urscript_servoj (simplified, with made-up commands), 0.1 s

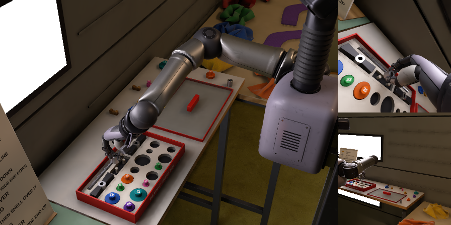R joints 101 0 72 88 64 76 -80, 497 152 66, -1 0 -100, 100 -7 -1, 13, tips 13 26 105, 20 51 105, 5 52 106, -9 36 47. Torso joints 808. Base. Camera -40 882 914, 35 -71 -61, -89 -45 0
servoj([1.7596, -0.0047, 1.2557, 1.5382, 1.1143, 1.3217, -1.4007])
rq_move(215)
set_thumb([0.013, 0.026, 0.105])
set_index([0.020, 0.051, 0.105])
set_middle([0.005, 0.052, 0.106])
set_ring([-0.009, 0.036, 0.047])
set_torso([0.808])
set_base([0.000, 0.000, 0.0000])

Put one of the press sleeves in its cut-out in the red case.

servoj([1.7342, -0.0425, 1.2415, 1.5188, 1.0891, 1.3232, -1.3604])
rq_move(255)
set_thumb([0.013, 0.033, 0.103])
set_index([0.019, 0.048, 0.104])
set_middle([0.005, 0.048, 0.104])
set_ring([-0.009, 0.036, 0.048])
set_base([0.000, 0.000, 0.0002])
